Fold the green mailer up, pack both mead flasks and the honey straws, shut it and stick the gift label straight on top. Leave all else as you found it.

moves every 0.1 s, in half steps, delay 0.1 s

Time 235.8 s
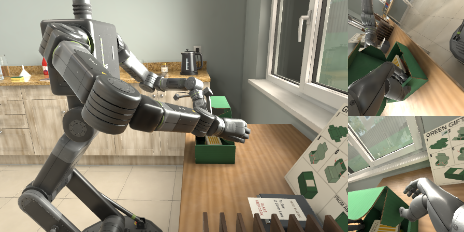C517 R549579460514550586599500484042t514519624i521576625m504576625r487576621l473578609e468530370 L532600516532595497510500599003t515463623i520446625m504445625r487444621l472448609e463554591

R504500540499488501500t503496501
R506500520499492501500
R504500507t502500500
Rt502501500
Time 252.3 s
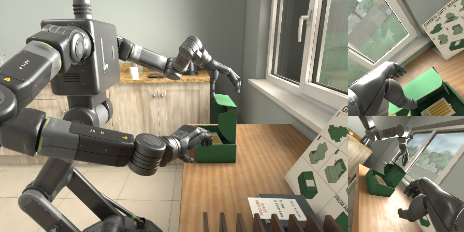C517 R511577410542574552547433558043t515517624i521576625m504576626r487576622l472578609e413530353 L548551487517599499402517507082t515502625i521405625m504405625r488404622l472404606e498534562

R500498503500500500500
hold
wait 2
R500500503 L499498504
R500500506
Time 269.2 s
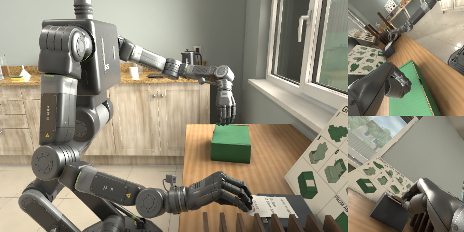C517 R536591372589544489544410495000t515542624i522551626m504553624r488549621l472550610e411578403 L546585495499600495516505599000t514461624i521452625m504450625r488449622l472447609e495535569

R473422505
R480414503i499492497m501496499
R483412503 L501498501
R489442503 Lt501496499
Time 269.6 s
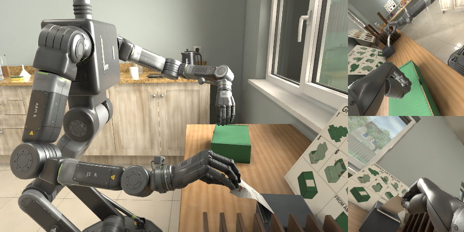C517 R530574373589544489544410495000t515541624i522551626m504554625r488548621l472549610e400573396 L546585495499600495516505599000t514461624i521452625m504451625r488449622l472447609e495535569

R494476503
hold
hold
hold
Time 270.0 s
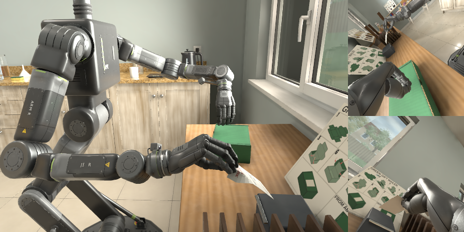C517 R528569373589544489544410495000t515541624i522551626m505554625r488548621l472549610e400573395 L546585495499600495516505599000t514461624i521452625m504451625r488449622l472447609e495535569

hold
hold
R500498500e504504507
Rt502512496m500496497e506508514
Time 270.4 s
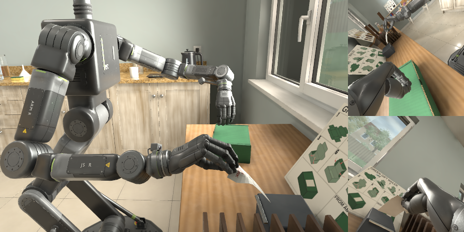C517 R529569373589544489544410495000t515541624i522551626m505554625r488548621l472549610e400573395 L546585495499600495516505599000t514461624i521452625m504451625r488449622l472447609e495535569

hold
Re506510517
R499496501e508512524
Re509512525
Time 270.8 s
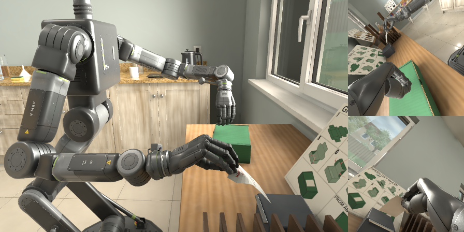C517 R529569373589544489544410495000t515541624i522551626m505554624r488548621l472549610e401574397 L546585495499600495516505599000t514461624i521452625m504451625r488449622l472447609e495535569

Re509512525
Re514514529
Re517516535 Li500498500
Re521516542
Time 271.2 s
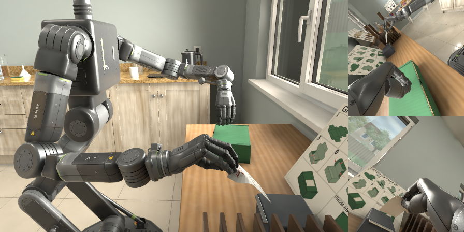C517 R529569373589544489544410495000t515541624i522551626m505554624r488548621l472549610e403577403 L546585495499600495516505599000t514461624i521452625m504451625r488449622l472447609e495535569

Re527518550
R504498525 L515494514
R515498566500502500500 L539484537
R520498598500504500500 L559476554
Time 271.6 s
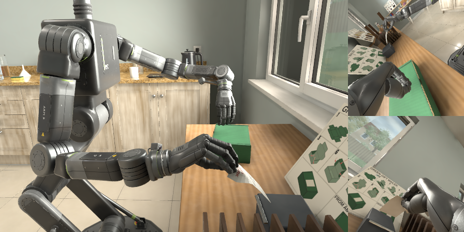C517 R529569375589544490544410495000t515541624i522551626m505554624r488548621l472549610e407580412 L547585496499600495516505599000t514461624i521452625m504451625r488449622l472447609e495535569

R521498611500506500500t503512496i498492497e493506540 L565474562
R523496610e492500503 L564476561
R523496604499504499500e492490459 L564474558
R520498601500504500500e503494467 L552478544
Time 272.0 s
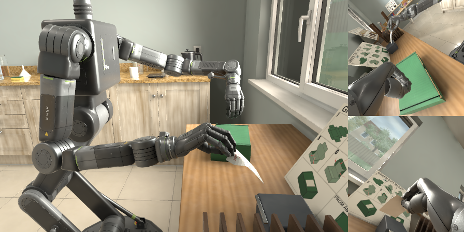C517 R533569396589544487544410493000t516542624i521552626m505554624r488548621l472549610e404581417 L560581508499600495516506599000t514461624i521452625m504451625r488449622l472447609e499529565

R520504604501504501500e520502491 L526488522
R521498608500504500500e533506501 Lt500496498
R521498608500504500500e540508507
R523498610500504500500e548508510 L499498501
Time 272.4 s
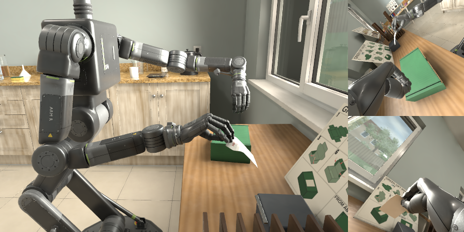C517 R537569417588544483543410492000t516542624i521552626m505553624r488548621l472549610e408580413 L567578513499600495516506599000t514461624i521452625m504451625r488449622l472447609e502525561

R523498610500504500500e558506508
R521498608500504500500e567502505
R521500606500504500500e572500511 Lt501496499
R521498606e580498518
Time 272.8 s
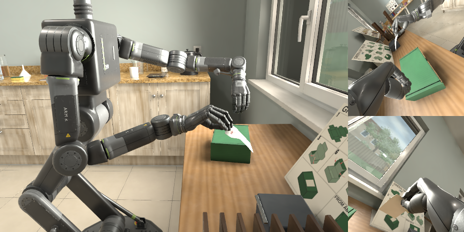C517 R542569440588544480543410490000t516542624i521552626m505553624r488548621l472549610e419582415 L567578514499600495516505599000t513461623i521452625m504451625r488449622l472447609e502525561

R521498608500504500500t501511496e584494525
R520498607500504500500e580492543
R520498607500504500500e564492569
R520498607500504500500e550492586
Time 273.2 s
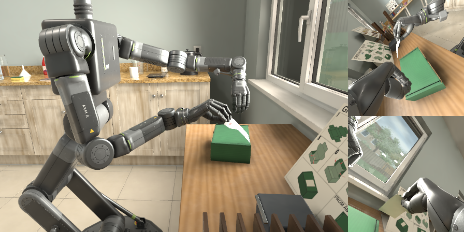C517 R546569465587543477542410489000t516542624i521552626m505553624r488548621l472549610e439580426 L567578514499600495516505599000t514461624i521452625m504451625r488449622l472447609e502525561

R520498607501504501500e560482579
R520504601e572472560
R519520582500502500500e569468543
R511536555e553472528
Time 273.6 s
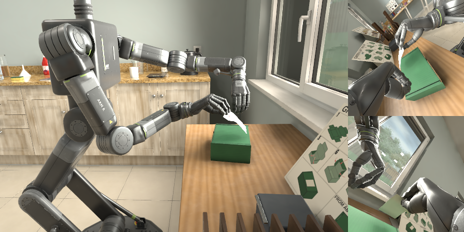C517 R551570487586544475542410488000t516542624i521552626m505553624r488548621l472549610e452575439 L567578514499600495516505599000t514461624i521452625m504451625r488449622l472447609e502525561

R501546525t500511496e534482510
R492546506e520490497
R484544499e513494493
R482534502e511494494
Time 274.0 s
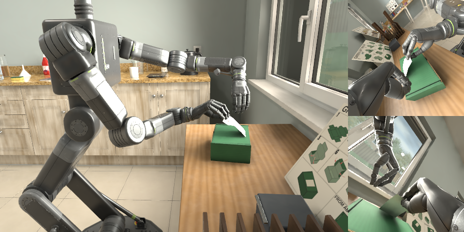C517 R551580492586543474542410488000t516542624i521552626m505553624r488548621l472549610e457572440 L567578514499600495516505599000t514461624i521452625m504451625r488449622l472447609e502525561

R480532503e511496497
R480528503e510496498
R482524502e506498500
R484516502e503498503
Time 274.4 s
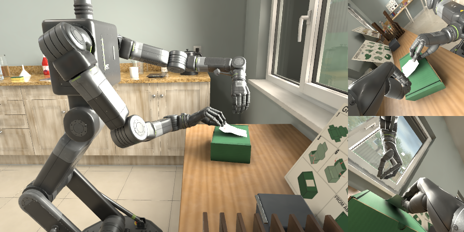C517 R547587493586543474542410488000t516542624i521552626m505553624r488548621l472549610e459572439 L567578514499600495516505599000t514461624i521452625m504451625r488449622l472447609e502525561

Re503500503
hold
hold
Rt499511496m500497499
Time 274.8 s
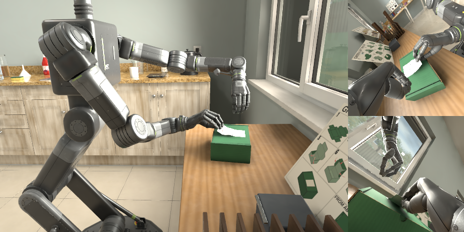C517 R546589493586544474542410488000t516542624i521552626m505553624r488548621l472549610e459572439 L567578514499600495516505599000t514461624i521452625m504451625r488449622l472447609e502525561

hold
hold
R497498497
R497498494 L497496497
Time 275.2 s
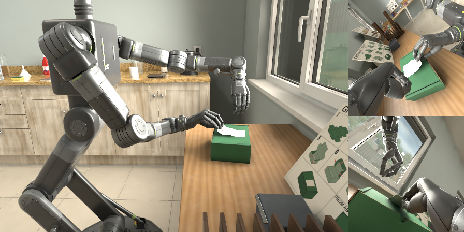C517 R546588493586544474542410488000t516542624i521552626m504553624r488548621l472549610e459572439 L567578514499600495516505599000t514461624i521452625m504451625r488449622l472447609e502525561

hold
hold
L497498497
hold
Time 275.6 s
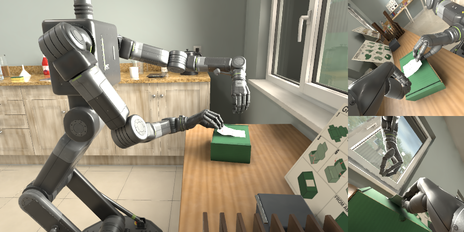C517 R546588493586544475542410488000t516542624i521552626m504553624r488548621l472549610e459572439 L567578514499600495516505599000t514461624i521452625m504451625r488449622l472447609e502525561

L497500494
L496510460
L492524421
L489532396
L490534397e505508431
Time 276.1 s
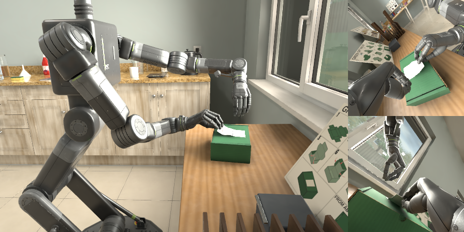C517 R546589493586544474542410488000t516542624i521552626m504553624r488548621l472549610e459572439 L566581506499600495516505599000t514461624i521452625m504451625r488449622l472447609e502526556

L494540422e502504433
L496544455
L497540480
Rt498511496 L497528492
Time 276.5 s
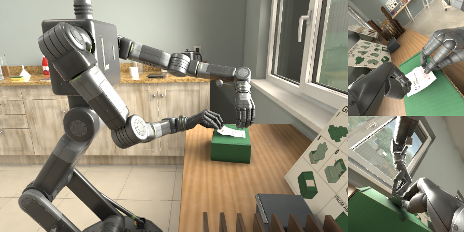C517 R546589493586544474542410488000t516542624i521552626m504553624r488548621l472549610e459572439 L565591490498600495516505599000t514461624i521452625m504451625r488449622l472447609e503529541

L499516499
L497516500t501491497i500501499m500501499
Lt503475489i499510495m500506497
Lt506462478i498518489m501510494
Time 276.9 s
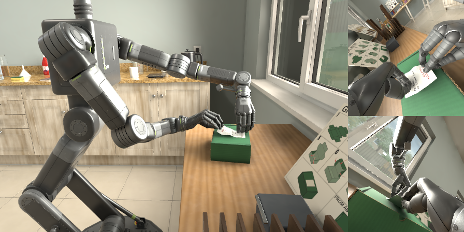C517 R546589493586544474542410488000t515542624i521552626m504553624r488548621l472549610e459572439 L566593489499600495516505599000t514460623i521452625m504451625r488449622l472447609e503528538

Lt506460476i497519488m501510494
Li497519489
Lt507464478
Rt499506497i500495498m500498499 Lt508466479
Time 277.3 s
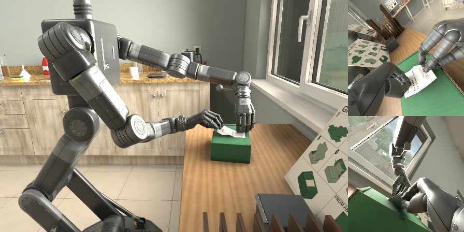C517 R546589493586544474542410488000t515542624i521552626m504553624r488548621l472549610e459572439 L566593489499600495516505599000t513453621i521453624m503452623r488449622l472447609e503529538

Rt500501500i500499500m500499500 Lm503508496
Rt500499500i500501500m500501500r500501500l500501500 Li498520489
Rt500499500i500502500m500502500r500502500l500502500 Lm502510495
Rt500498500i500503500m500503500r500503500l500503500 Lm498510495
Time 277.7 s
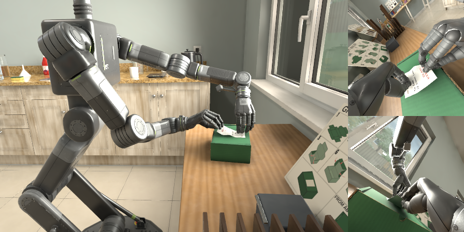C517 R545588493586544475542410488000t515540624i521553626m504554624r488548621l472549610e459572439 L566593489499600495516506599000t514453621i521452625m507451624r488450622l472447609e503529538

Rt500497500i500503500m500504500r500504500l500504500 Li498520489
Rt500491500i500511500m500509501r500509500l500511500 Lt506474484i499515492m502507497
Rt500490500i500509500m500507501r500509500l500511500 Lt505482489i500510495m502505498
Rt500491500i500506500m500504501r500510501l500508500 Lt503490494i501506498m501502500
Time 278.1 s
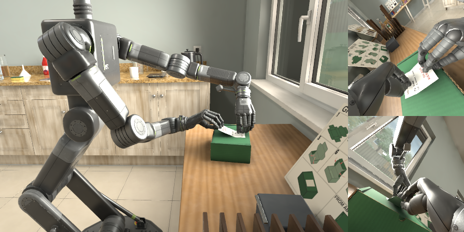C517 R545588493586544475542410488007t515536624i521557626m504559624r488553621l472554610e459572439 L566593489499600494516506599000t512451621i520453624m502452623r488450622l472447609e503529538

Rt500494499i500501499l500506500 Lt501498497i501501500m500500501
Lt498510503i499493503m500497503
R496496502
R492496503t499500500e508496497 Lt498509502
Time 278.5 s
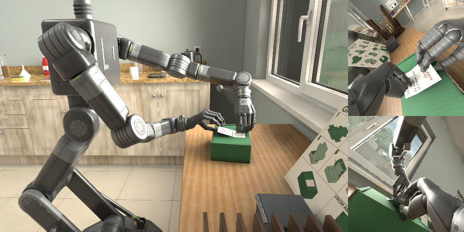C517 R546589493586544474542410488021t516526624i521562625m504563625r488563621l472565610e459572439 L566593489499600494516506599000t514450619i523454624m503452624r488450622l472447609e503529538

R486496503t499502500e510494495 Li502495502
R482494505t499503500e507496496
R475492506t499503500e503500494 Lt497508502i502494502
R468494511t498503500e503500494 Li502494502
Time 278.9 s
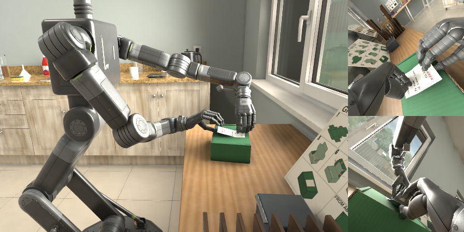C517 R544588493586544474542410488021t516527624i521562625m504563625r488563621l472565610e461571438 L566593489499600494516506599000t514451618i523454624m503453623r488450622l472447609e503529538

R462496511t498504500e501502496 Lt496508501i503493502
R458496512 Lm499496503
R455494513t499504499
R461494512
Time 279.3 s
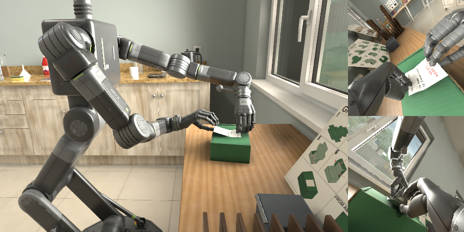C517 R537588495586544475542410488017t514530625i521562625m504563625r488563621l472565610e460572437 L566593489499600494516506599000t514453617i524454624m503453623r488450622l472447609e503529538

R480496503t501500500 Lt496507502
hold
hold
hold
